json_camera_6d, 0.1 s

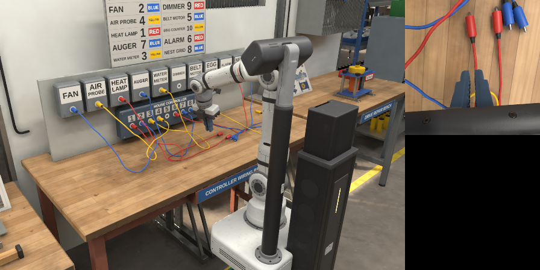R 30 -30 1557, 16 79 59, 79 25 -56, 7. Base. Camera 661, 1 -92 -40
{"arm": {"position": [0.030, -0.030, 1.557], "rotation": [0.594, -0.553, 0.584, 0.788, 0.252, -0.562], "gripper": 0.007}, "base": [0.000, 0.000, 0.000]}

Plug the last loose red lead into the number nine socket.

{"arm": {"position": [0.040, -0.030, 1.569], "rotation": [0.579, -0.590, 0.563, 0.793, 0.248, -0.556], "gripper": 0.008}, "base": [0.000, 0.000, 0.000]}
